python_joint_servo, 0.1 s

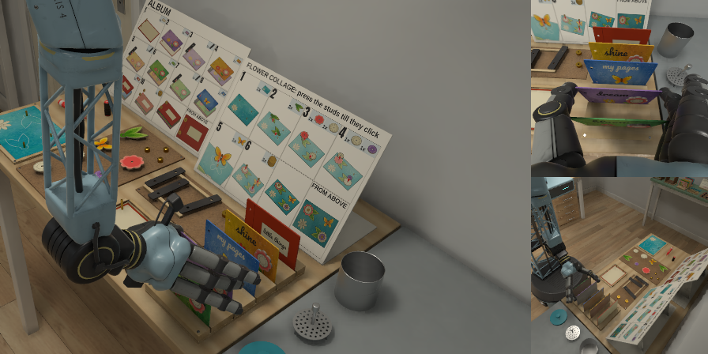R joints 31 61 2 124 -21 -58 87, 687 -258 928, 81 -11 -58, -14 -99 -1, 144, tips 0 -86 177, 30 111 168, 0 81 179, -30 111 169. Torso joints 702. Base. Camera 110 -757 1666, 67 45 -59, 61 -79 10
arm.servo_j([0.547, 1.057, 0.033, 2.164, -0.360, -1.020, 1.513])
arm.gripper.move(0.144)
arm.move_thumb(0.000, -0.086, 0.177)
arm.move_index(0.030, 0.111, 0.168)
arm.move_middle(0.000, 0.081, 0.179)
arm.move_ring(-0.030, 0.111, 0.169)
torso.move(0.702)
base.move(0.000, 0.000, 0.000)

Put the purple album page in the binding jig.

arm.servo_j([0.546, 1.058, 0.034, 2.163, -0.358, -1.021, 1.513])
arm.gripper.move(0.129)
arm.move_thumb(0.000, -0.079, 0.178)
arm.move_index(0.030, 0.108, 0.170)
arm.move_middle(0.000, 0.073, 0.181)
arm.move_ring(-0.030, 0.109, 0.169)
